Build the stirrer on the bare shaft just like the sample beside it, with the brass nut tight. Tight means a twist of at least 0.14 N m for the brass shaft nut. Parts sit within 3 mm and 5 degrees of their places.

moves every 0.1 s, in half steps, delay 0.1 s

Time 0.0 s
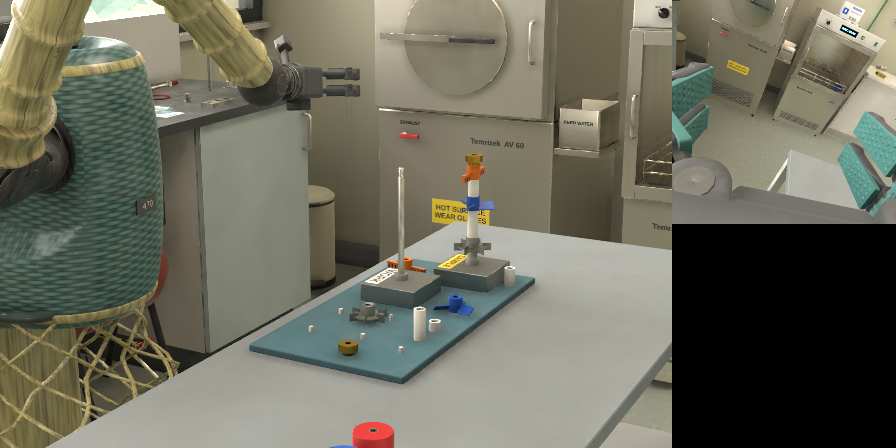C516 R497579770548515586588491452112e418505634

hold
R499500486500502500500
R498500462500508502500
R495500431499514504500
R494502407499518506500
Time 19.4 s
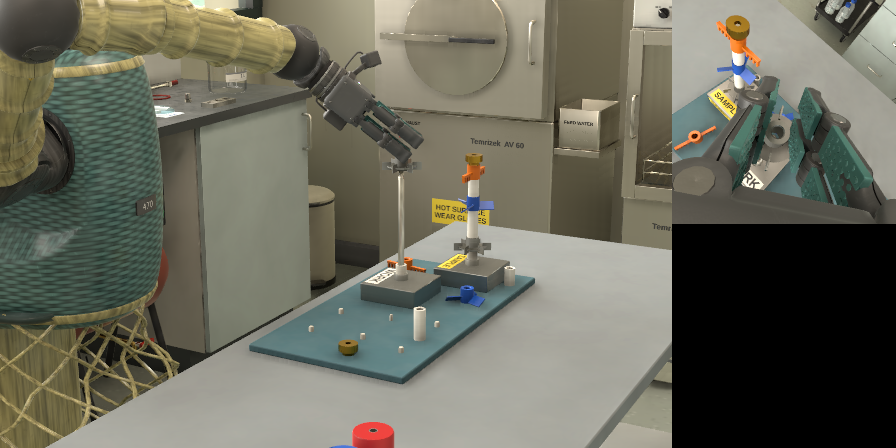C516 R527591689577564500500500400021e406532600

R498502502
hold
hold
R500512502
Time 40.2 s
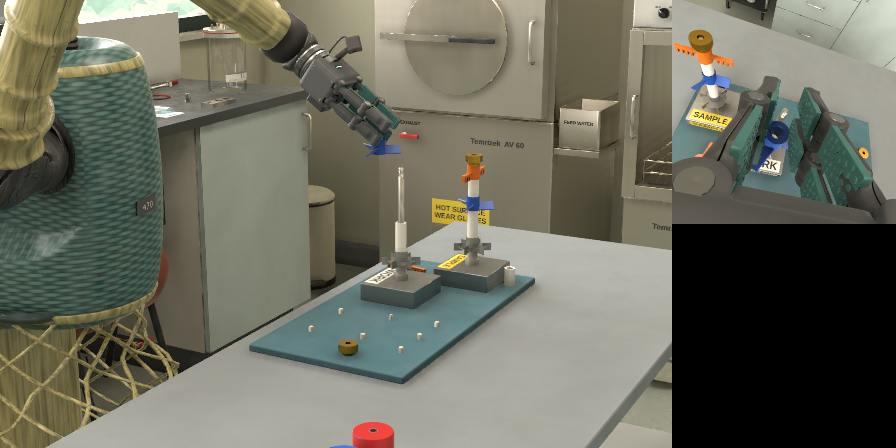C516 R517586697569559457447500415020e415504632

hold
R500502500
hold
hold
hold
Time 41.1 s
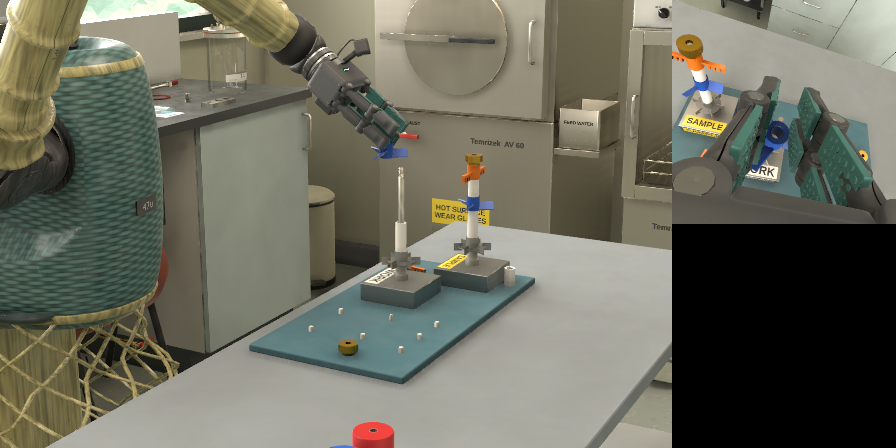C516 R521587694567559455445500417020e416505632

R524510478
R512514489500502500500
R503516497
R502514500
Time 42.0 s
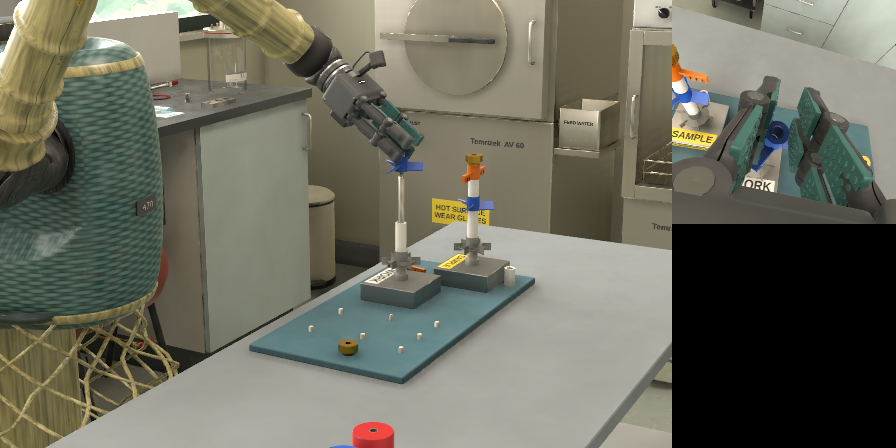C516 R526591689566559453442500419020e420508631

R498498502
hold
hold
hold
R500510500
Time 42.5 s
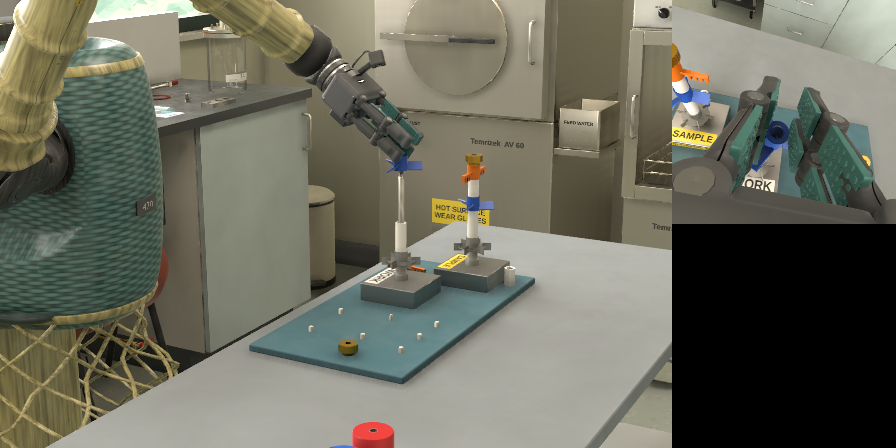C516 R526591689566559453442500419020e420508631

R500522500
R502538500
R500552500
R500566500
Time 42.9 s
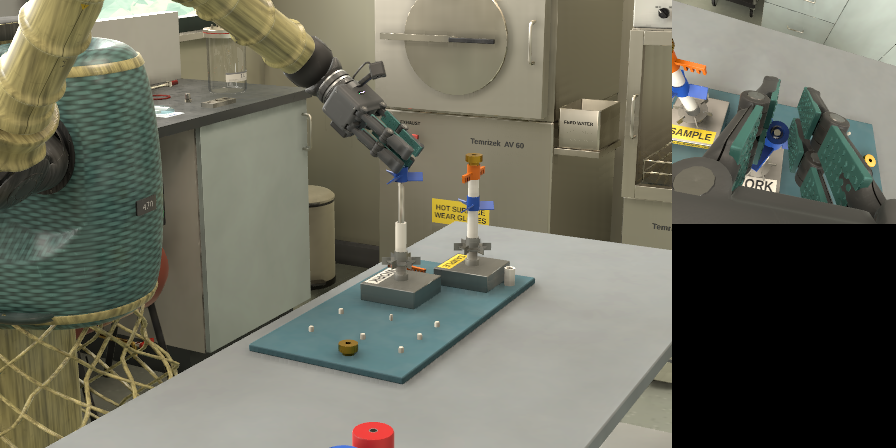C516 R526597689566559453442500419020e422509631

R500570500
R500556502
R498538502
R498522500
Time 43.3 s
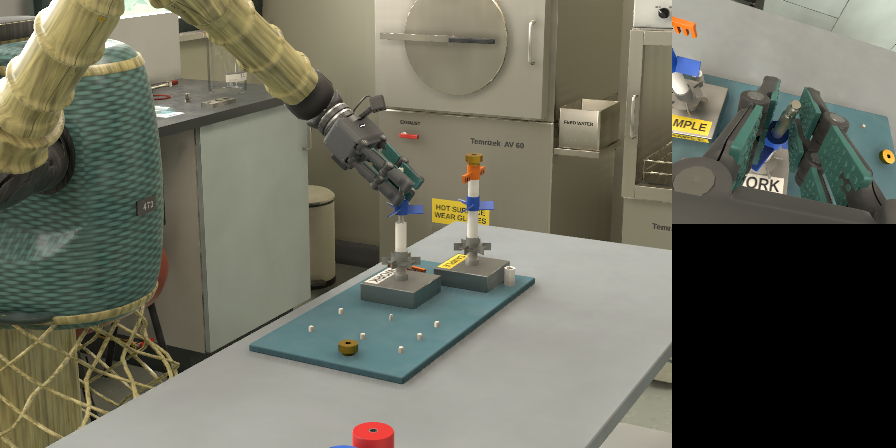C516 R526609689566559453442500419020e429514632

R500512500
R500506500
hold
hold
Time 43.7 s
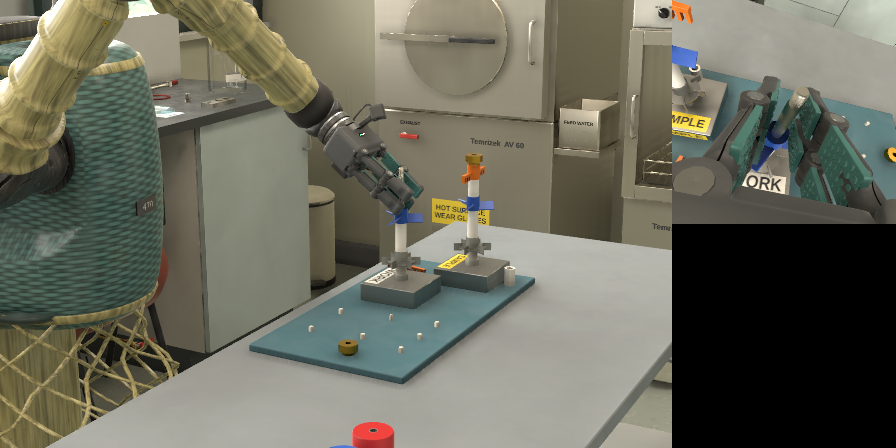C516 R526613689566559453442500419020e431516632

hold
R500500502500500500522
hold
hold
hold
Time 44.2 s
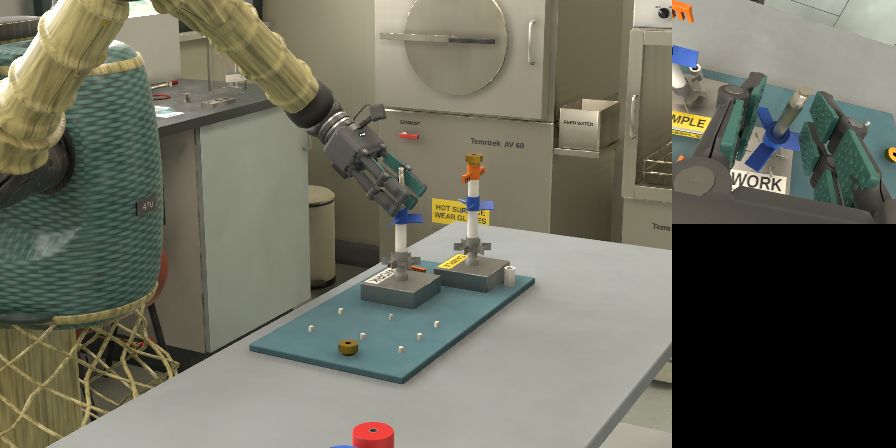C516 R526613689566559453442500419042e431516632

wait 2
R500478500
R503456497500500502500
R521446483506498509500
R542456468512498518500
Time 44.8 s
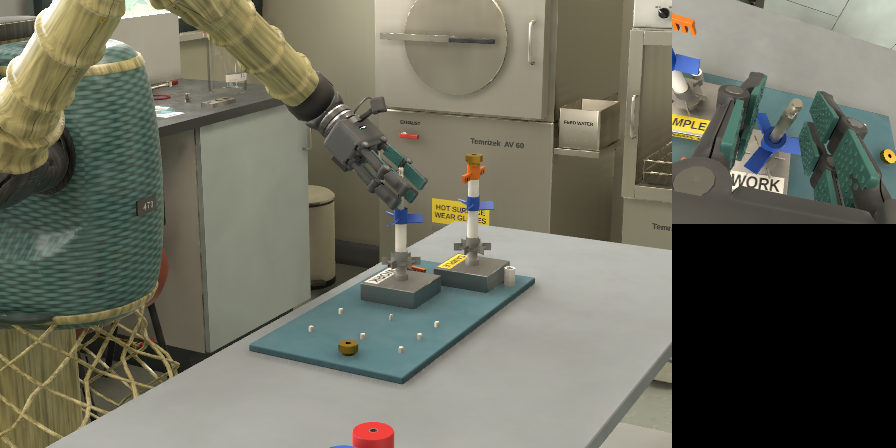C516 R526608689565559453442500419042e429514631

R558482458515500523500
R569508458518498527500
R574524465519498529500
R577532471519498529500e548558485
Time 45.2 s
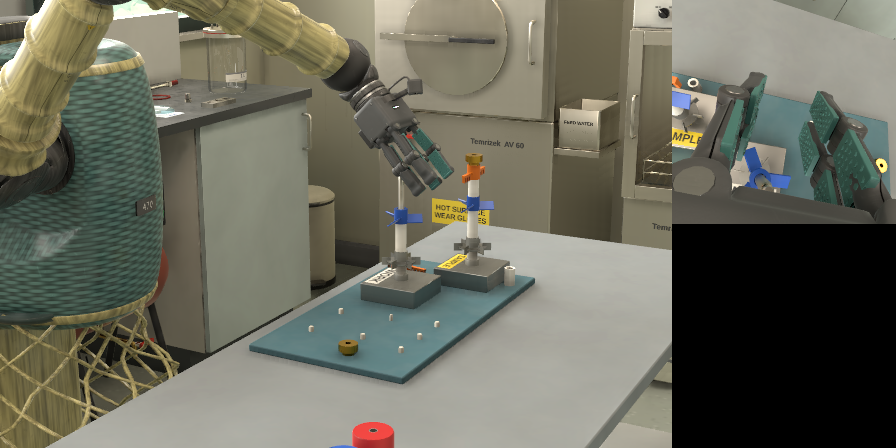C516 R536603682557572460443499418042e427518625

R582538482519498529500e562566494
R586546491519498529497
R584550500519498529500
R580552509518498527500
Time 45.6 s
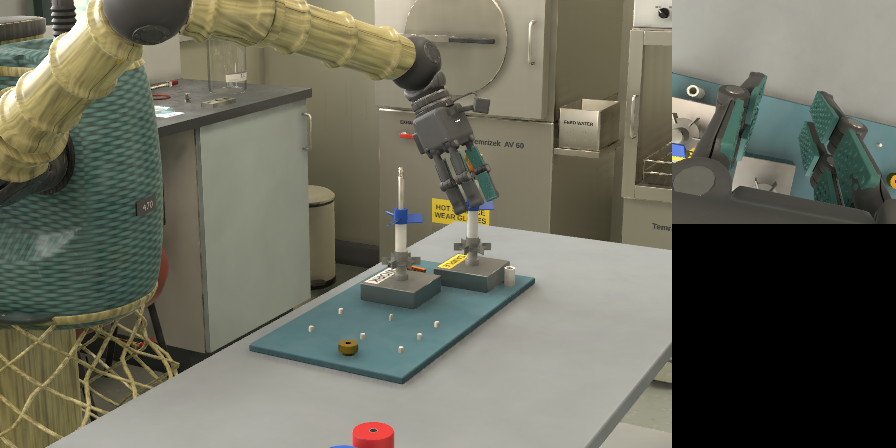C516 R556612677536589474444499417041e440532624

R570554521518498527500
R561556534518498527500
R550556548518498527500
R537554557518498527500
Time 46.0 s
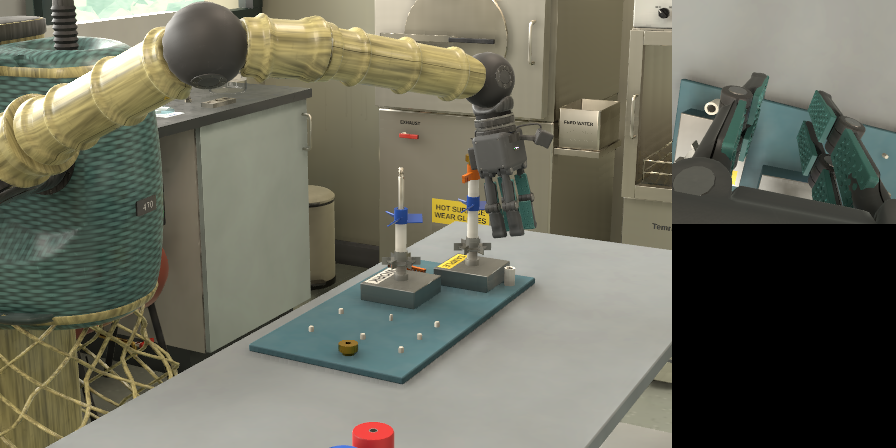C516 R571623681516598489446499416039e457548632

R525552566518498527500
R517550568516498525500
R508538556512498518500
R504522536509500512500
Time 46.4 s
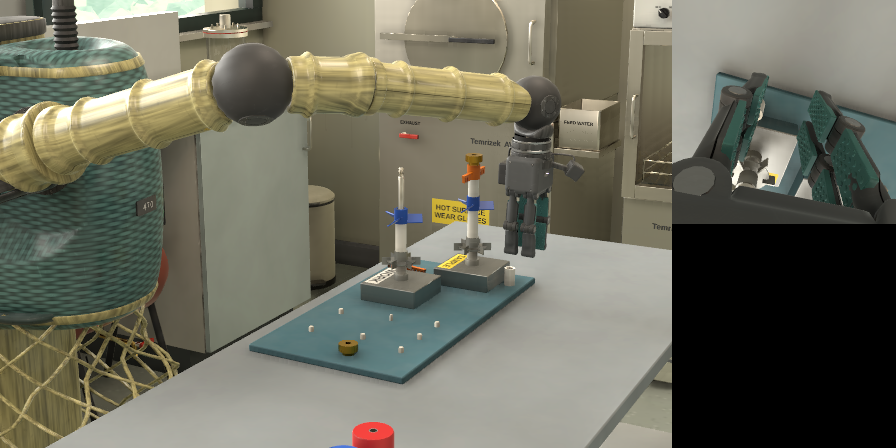C516 R578635694495600502448499415039e472563645

R500508516
hold
hold
hold
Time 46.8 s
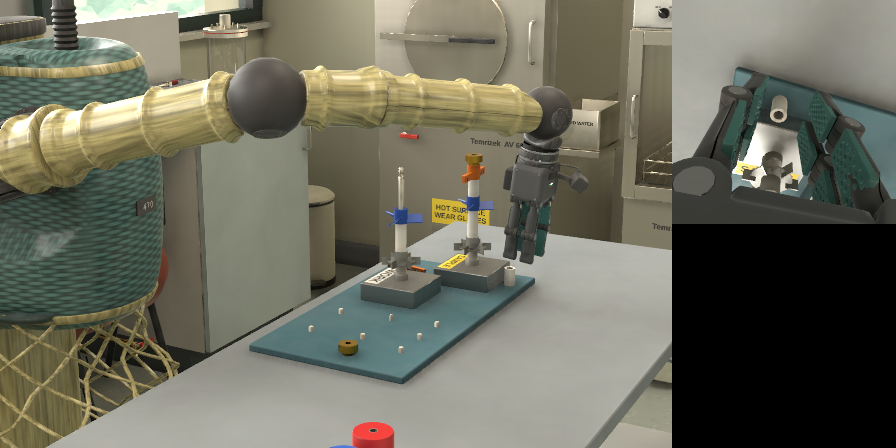C516 R578638699489599506448500415039e475567649

R498518500
R495536503
R495542503
R497536503
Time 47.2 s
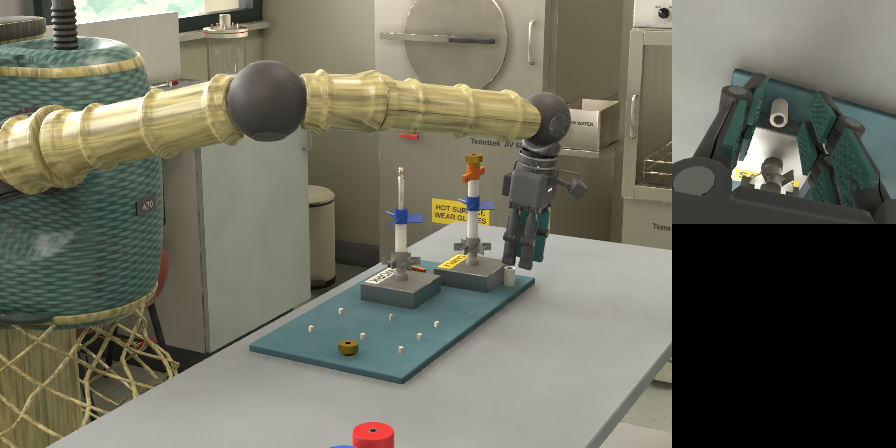C516 R578642700489599506448500415039e475568648

R498528502
R500522500
R500512500
hold
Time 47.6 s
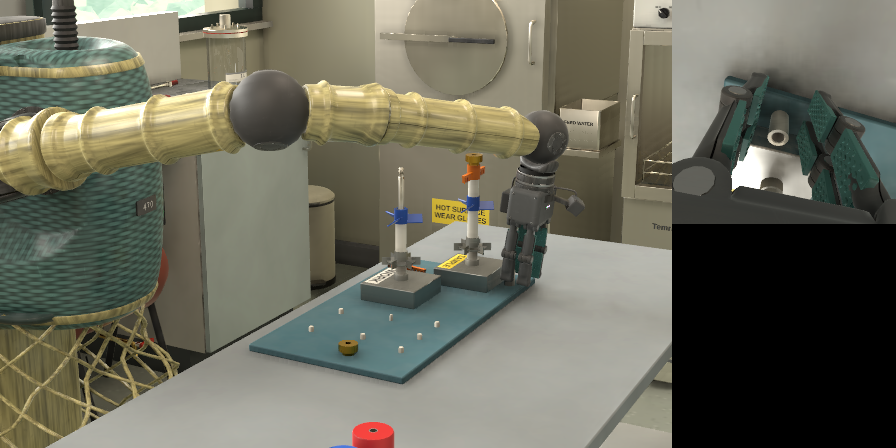C516 R577649700490599506448500415039e476571648

hold
R500498500500500500461
hold
hold
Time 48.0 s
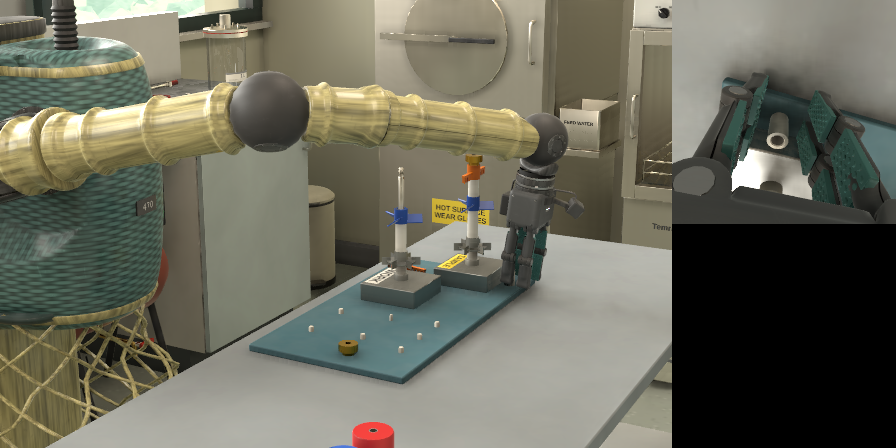C516 R577649700490599506448500415034e476572647

hold
hold
hold
R500478500
R498456498
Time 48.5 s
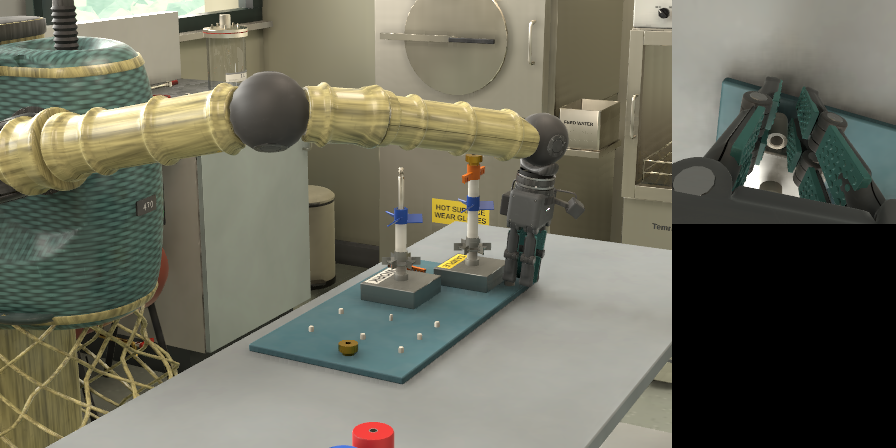C516 R577649700490599506448500415017e476572647

R486434485
R474426467
R463420453
R455422453
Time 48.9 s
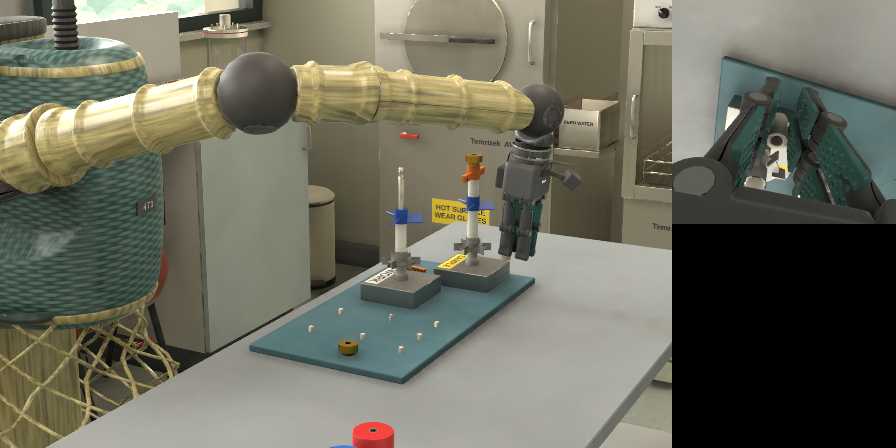C516 R574634695490599506448500415017e472564644

R450420458
R447418465
R443416472
R440416478
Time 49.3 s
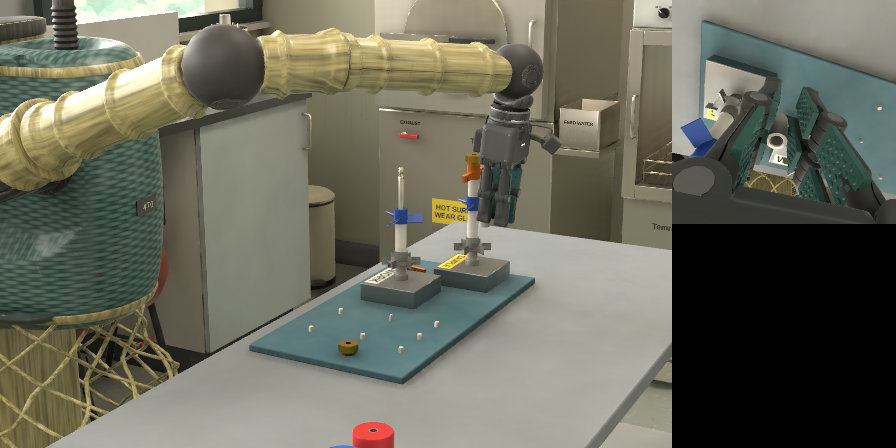C516 R562617686490599506448500415017e461553633

R438418487
R435420494
R429426501
R422432509
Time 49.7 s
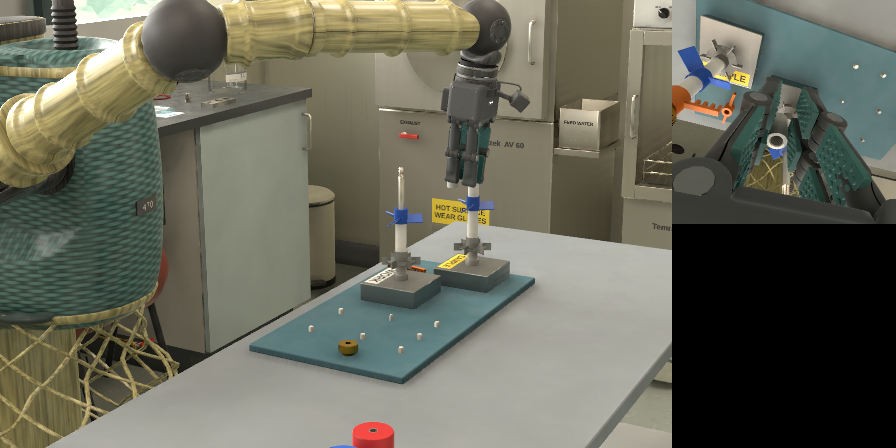C516 R549600684490599506448500415017e449543626

R416452519e448470468
R418472526e455480471
R436490526
R460500521
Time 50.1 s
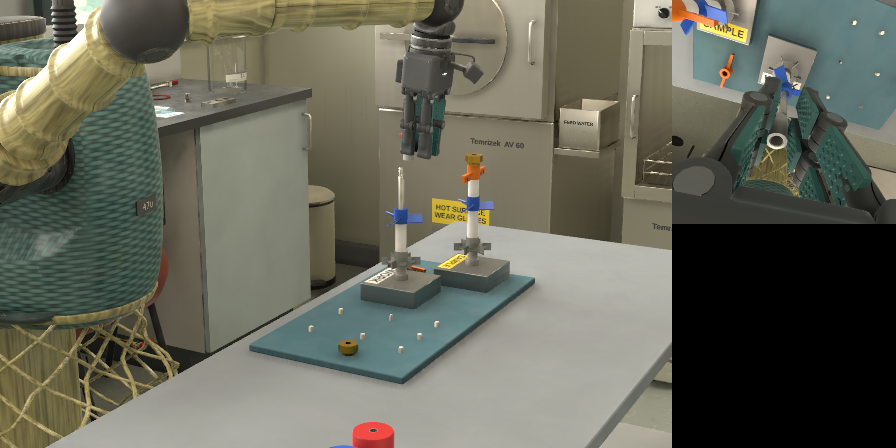C516 R533591687491599506448500415017e437535619

R480504513
hold
R500500500
hold
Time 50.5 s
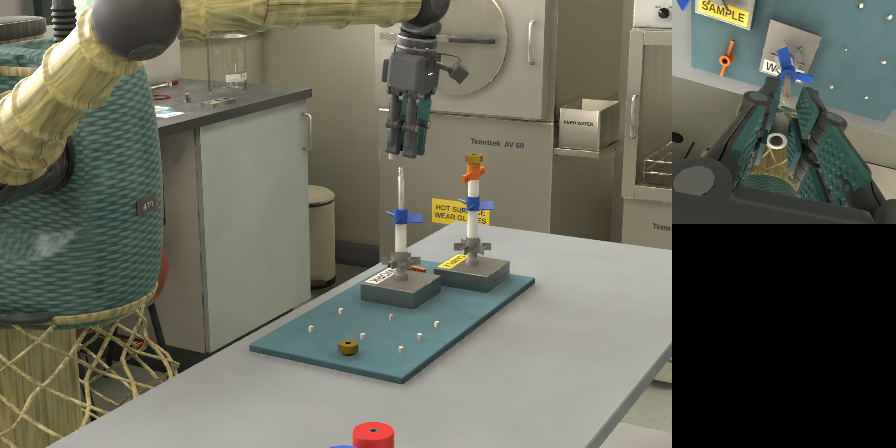C516 R527591690490599506448500415017e435534618

R502500500
R512504487
R522508477
R515514484
R502518498
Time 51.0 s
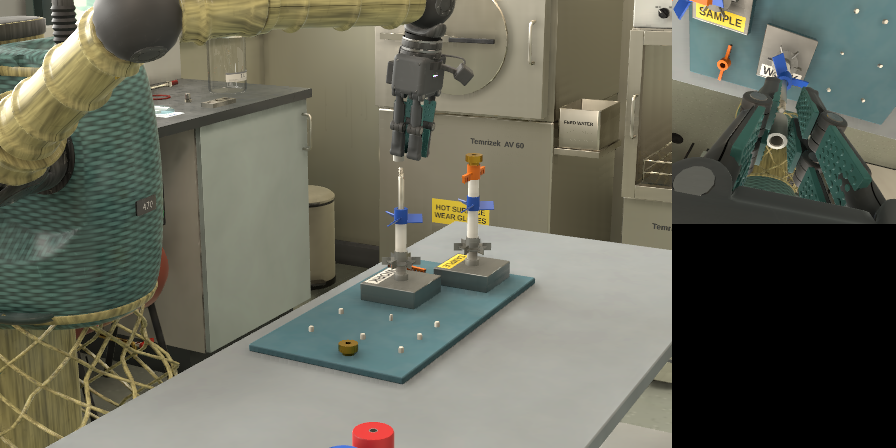C516 R530592687489599506448500415017e436535618

R495516503
R497512503
R500508500
hold
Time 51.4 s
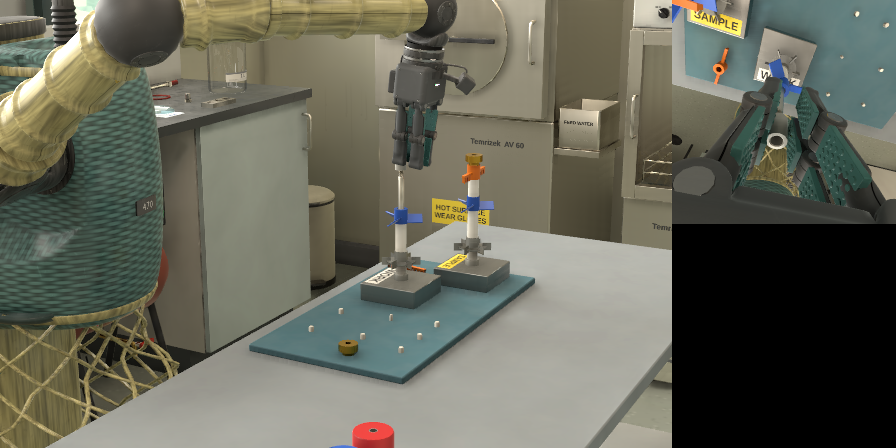C516 R530595687490599506448500415017e436536617

hold
hold
R500512502
R498526502
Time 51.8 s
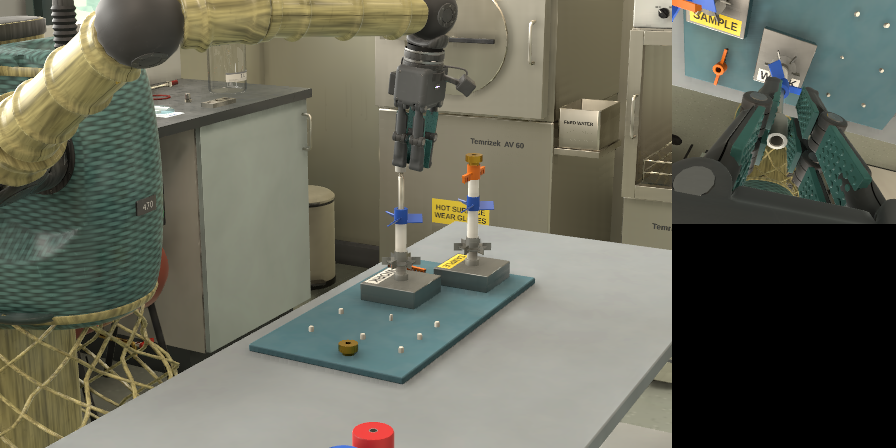C516 R530596687490599506448500415017e436536617

R500544500
R500554498
R500552500
R498542500
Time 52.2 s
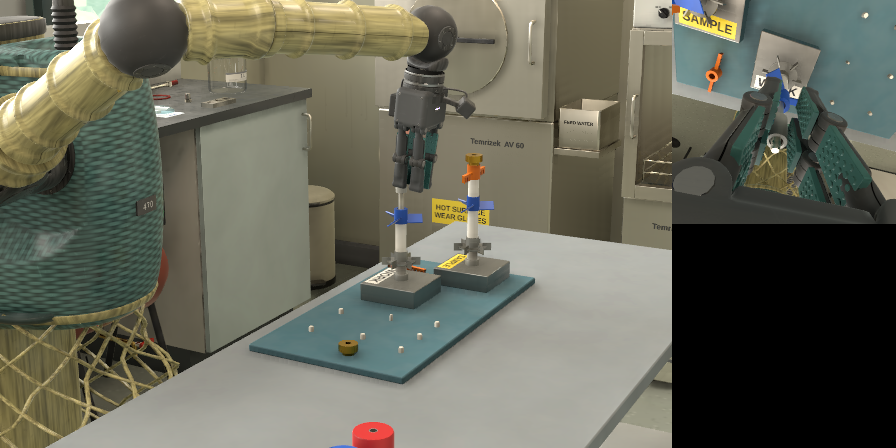C516 R530606687490599506448500415017e437540616

R498528500
R500516500
R500508500
hold
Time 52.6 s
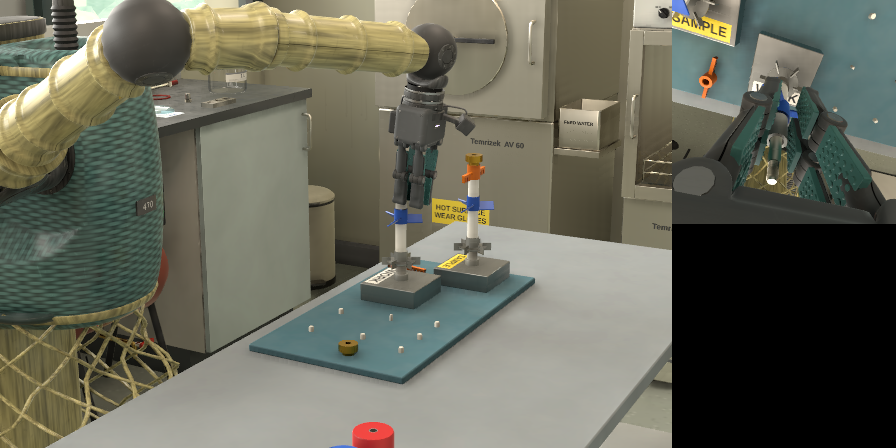C516 R530611687490599506448500415017e438542615

hold
R498500500500500500525
hold
hold
hold
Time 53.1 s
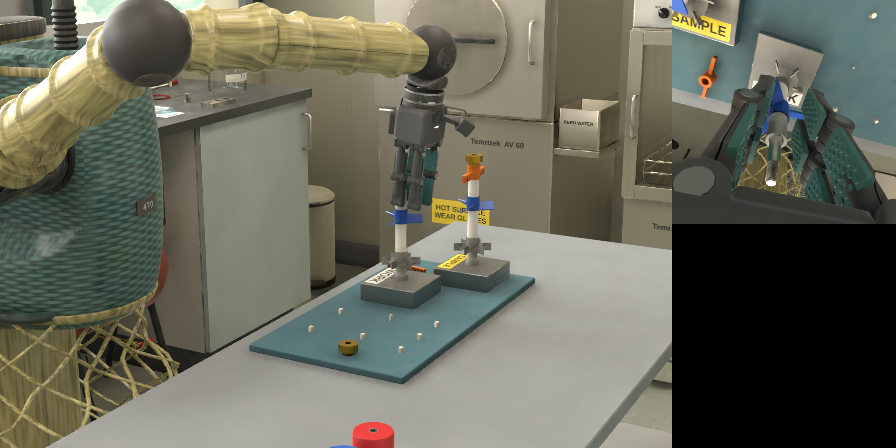C516 R530611687490599506448500415027e438542615

hold
hold
R482488512
R462474523500498498500e482488492
R448466532500492490500
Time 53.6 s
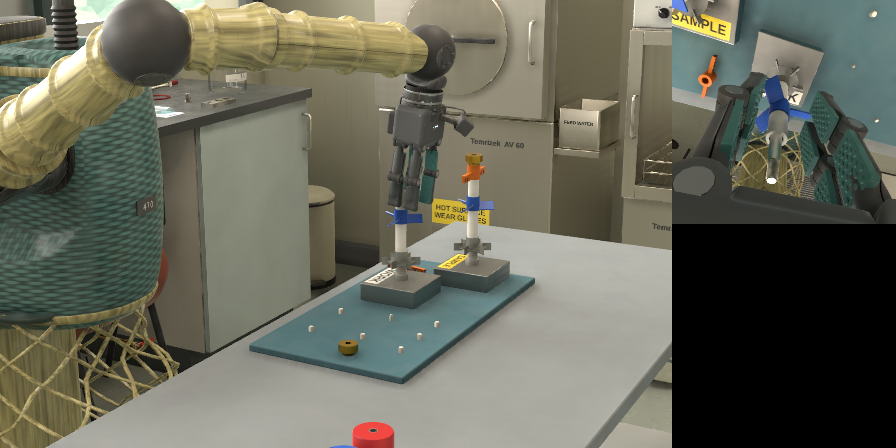C516 R528611688489599506448500415042e437541614

R442468535500484484500
R451476527501478477500
R467486519500476473500
R476494513500474473500
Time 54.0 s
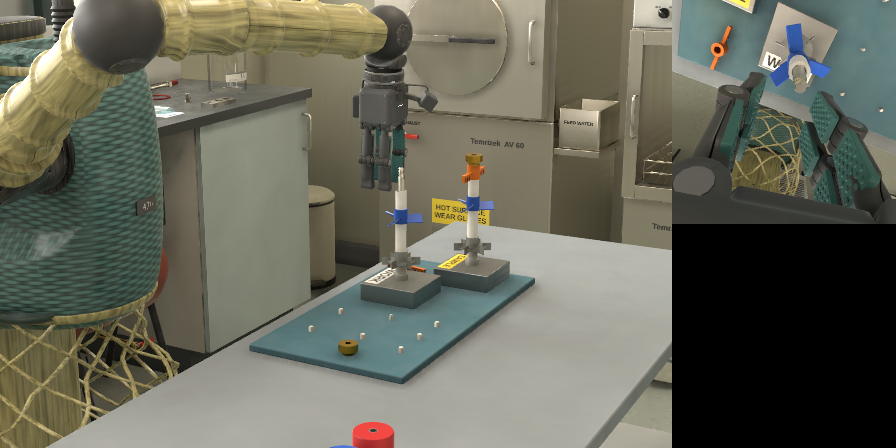C516 R517604694501600505458505410042e429537610

R482498512500474473500
R485500516502474473500
R487504517502474473500
R492510520500474473500
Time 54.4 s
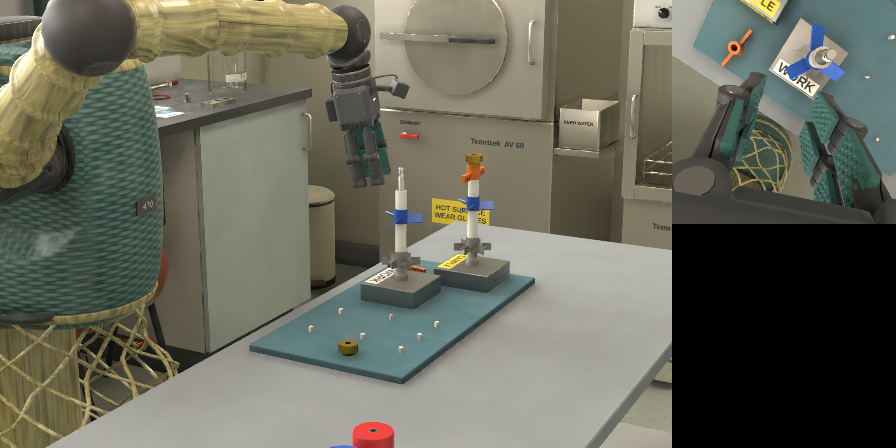C516 R513604697521598507478512403042e421538605

R497516523500474471500
R502520526500474471500
R506524529502474471500e498532482
R512532536502474473500e509536486
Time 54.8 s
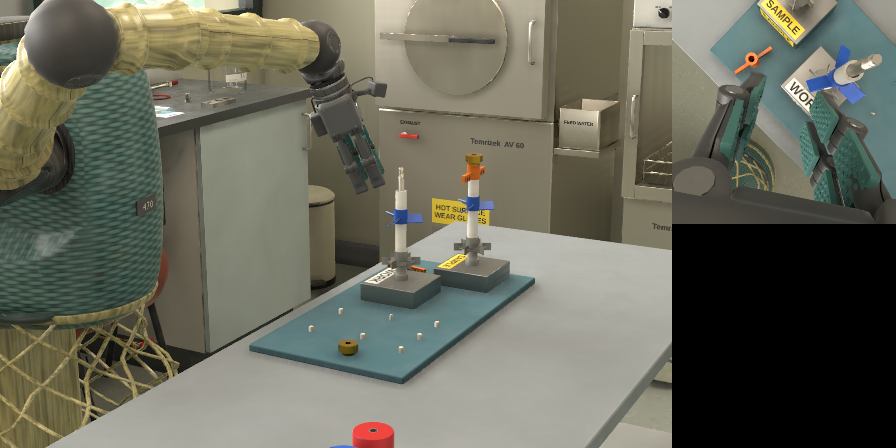C516 R512607702539591513500514401042e417541600

R519540541500474473500e521536491
R524544546500474471500
R526548545502474471500
R527550541502472471500
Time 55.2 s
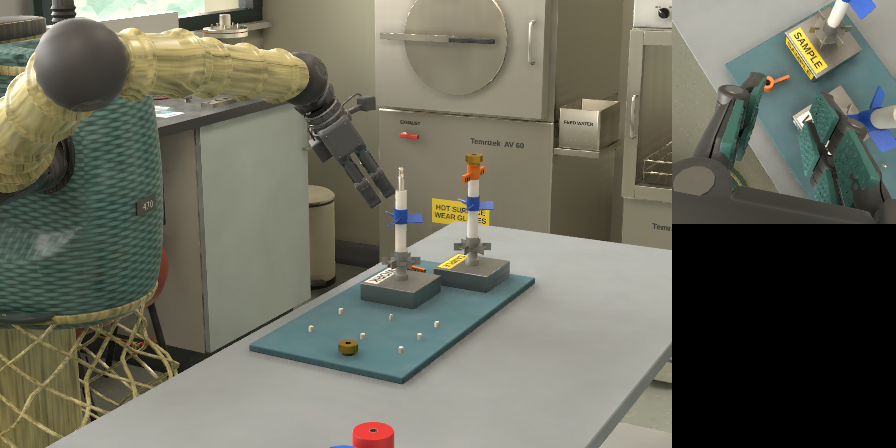C516 R516615710553582522522512403042e421548599

R528550535500474471500
R528550527500474473500
R525546519500476473500
R519536510502482479500
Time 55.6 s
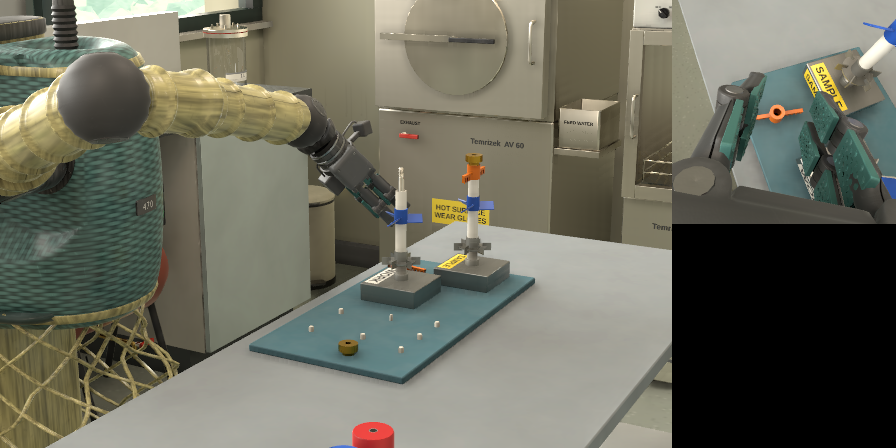C516 R522626718564569534542505410042e427560597

R511522504501488487500
R506510501501494494500
hold
hold
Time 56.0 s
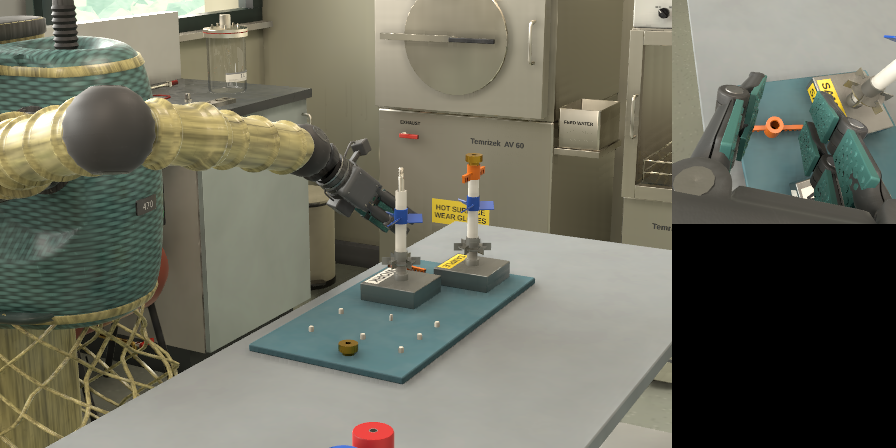C516 R525631719567562540551500414042e428568595

hold
R510512506
R519526510
R523538513
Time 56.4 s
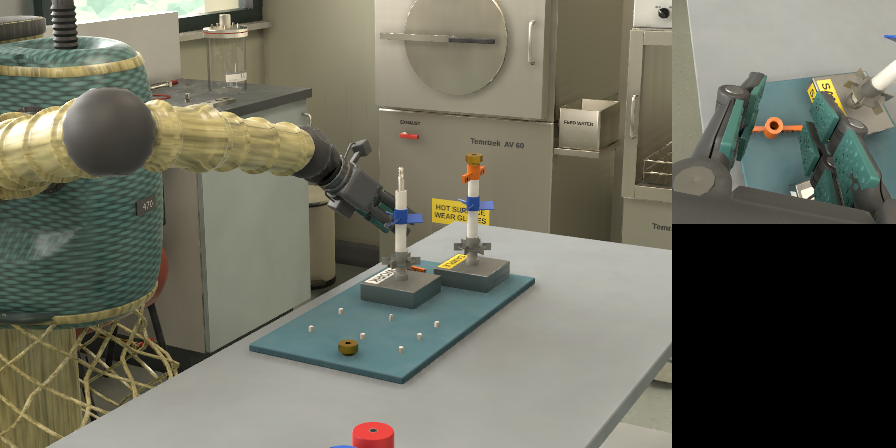C516 R526632720567562541552500414042e429569595

R523542513
R516538509
R509530504
R502524502
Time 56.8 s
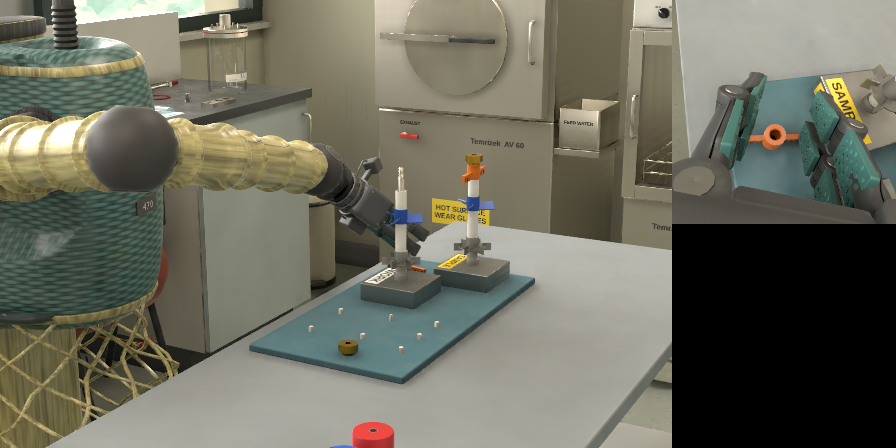C516 R531640722567562540552500414042e435575598

R500516500
R500508500
hold
hold
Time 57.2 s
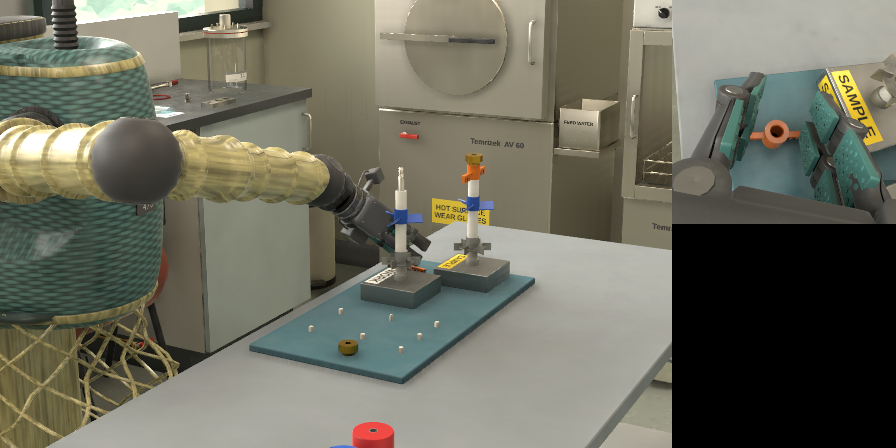C516 R531644722567562540551500414042e436578598

R498500500500500500460
R498500500500500500460
R500500500500500500460
hold
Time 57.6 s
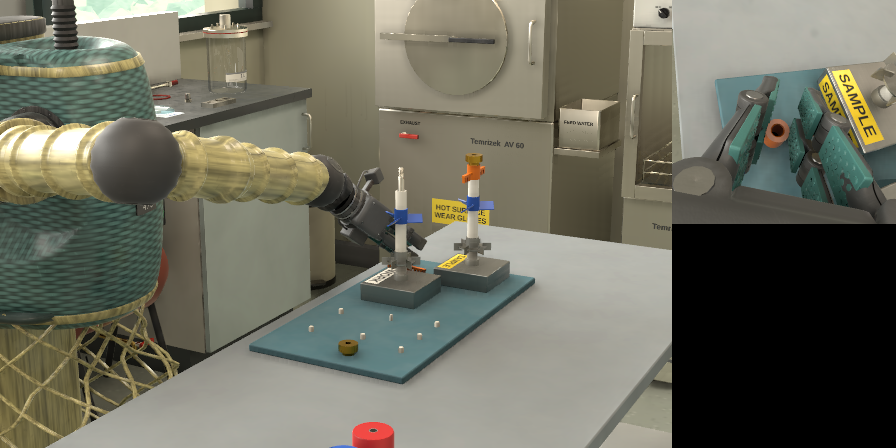C516 R531644722567562540551500414020e435578597

R500500502
hold
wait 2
R500480500
R500460500500502500500
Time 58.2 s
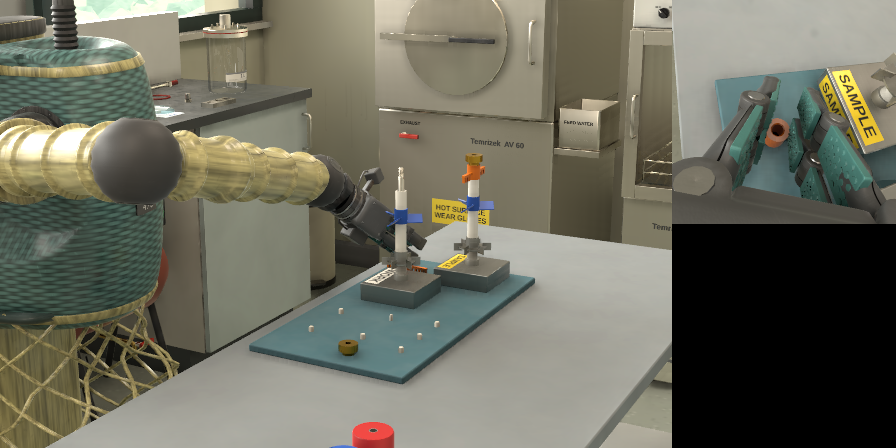C516 R531644722567562540551500414020e436578598

R500454498500514500500
R497460497500528500500
R497472495500534500500
R497480495500536498500
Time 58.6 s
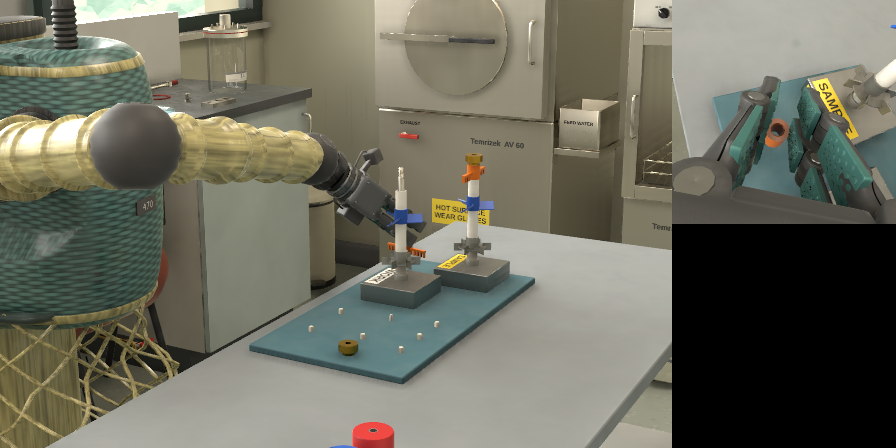C516 R530635721572562531539501408020e435574599

R496478493500536498500
R494472491500538500500e528490527
R492464490498538500500
R491458488498536500500
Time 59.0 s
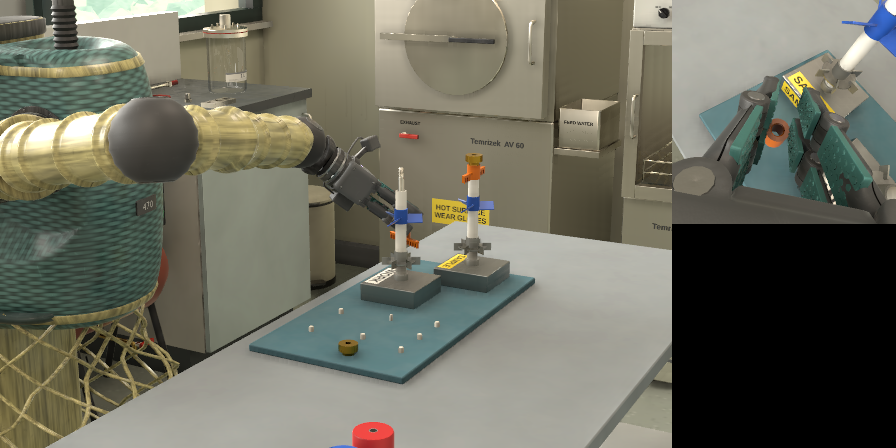C516 R529630720578562513517501401020e440573603

R489446486500536500500
R488436484500538500500
R488426482498538500500
R487418480498538500500
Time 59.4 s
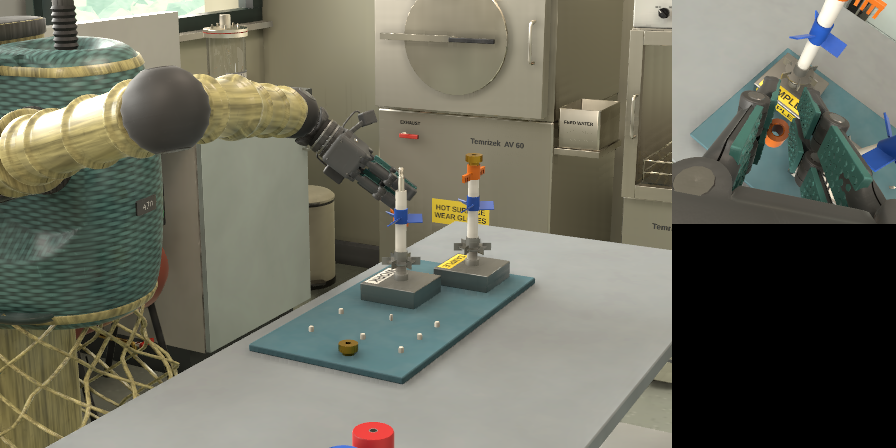C516 R527617716578562490486501401020e444564609

R487420478500538500500
R488424474500538500500
R490432474498538500500
R490440472498538500500
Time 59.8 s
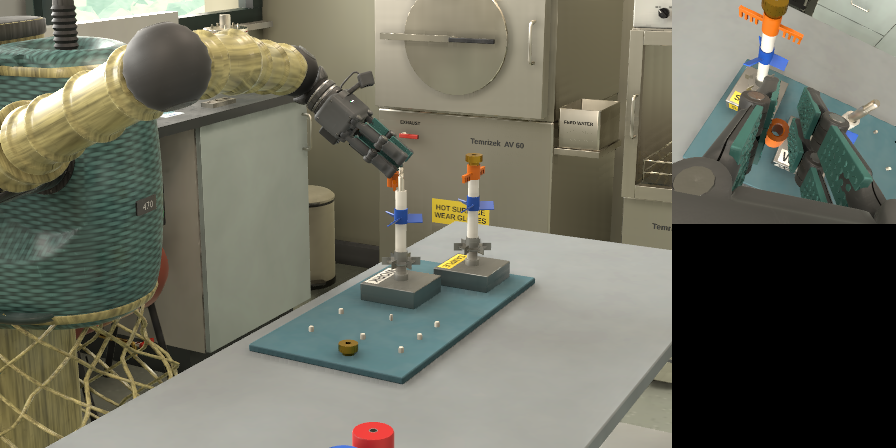C516 R524601711572562469460501408020e444551615

R491448469498538500500e495446532
R493456467500536500500e485430536
R491462469500536500500e478420540
R492468471500534500500e478426540
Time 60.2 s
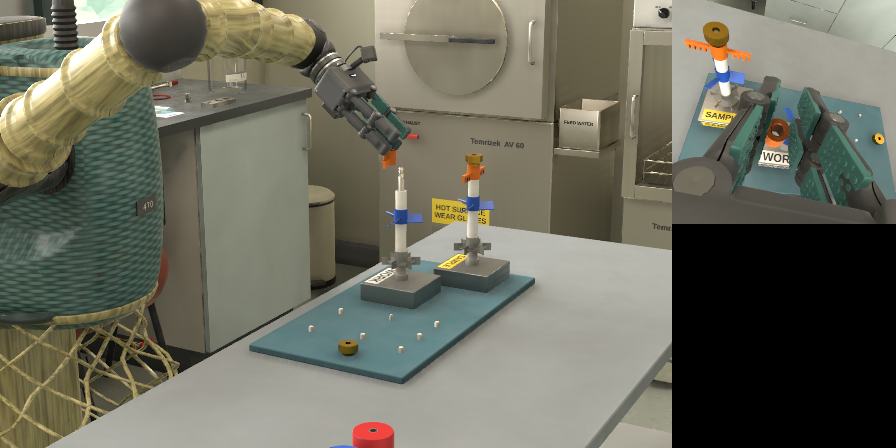C516 R522590704561562451437500422020e443538622

R494478475498526500500e480444531
R499486484500516500500e486462521
R500492492500508500500
hold
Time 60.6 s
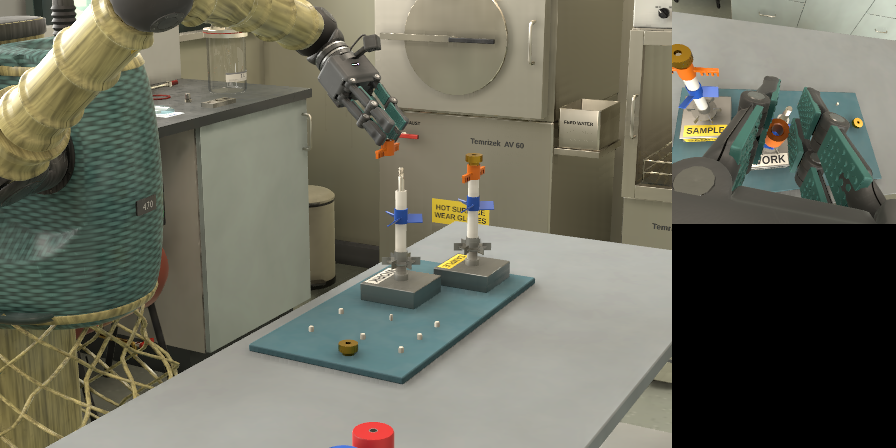C516 R521586699552562441425500434020e439526628

hold
R507502484e484484501
R513504468500502500500e471472500
R517504457e473484490
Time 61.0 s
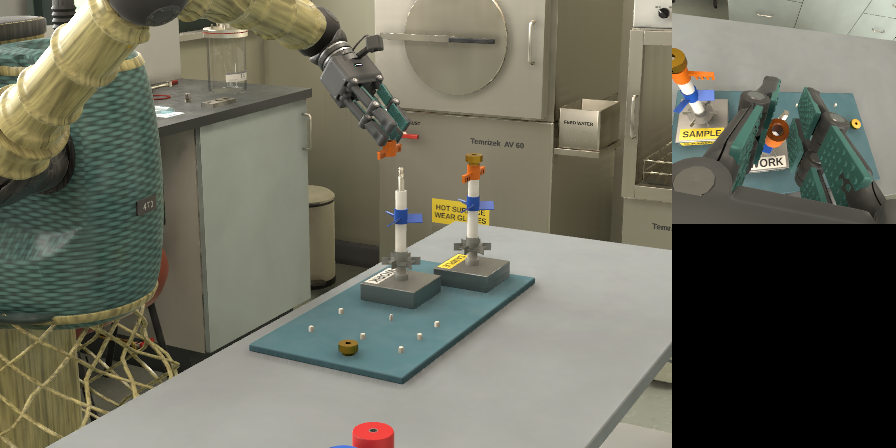C516 R521586698552562440424500434020e437524629

R519508457
R515514468
R509516484
R503512497
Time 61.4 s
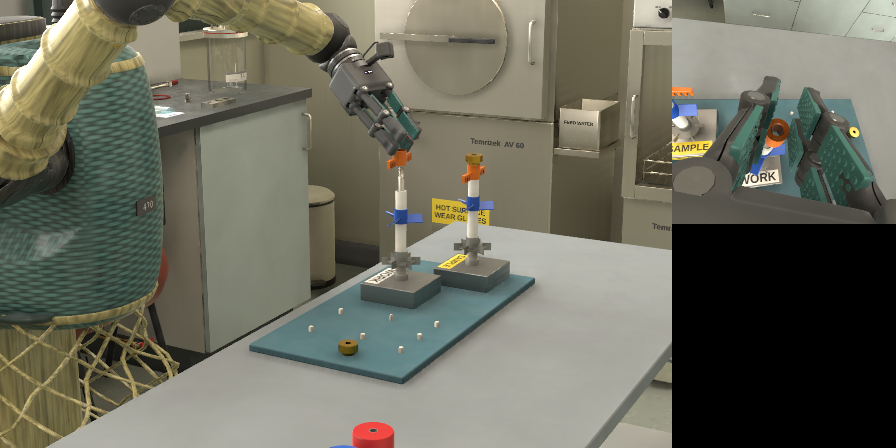C516 R525588689551562440424500435020e433523626

R500510502
R500508502
hold
hold
